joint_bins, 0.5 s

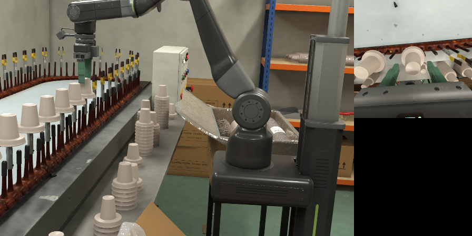R joints 5 39 59 0 82 -5, 633 -120 203, 0 0 -100, 0 -100 0, 66. Torso joints 436. Base. Camera 156 1491 454, 9 -97 -22, -99 -10 5

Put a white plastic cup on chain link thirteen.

145 109 126 128 150 111 152 128 128 128 128
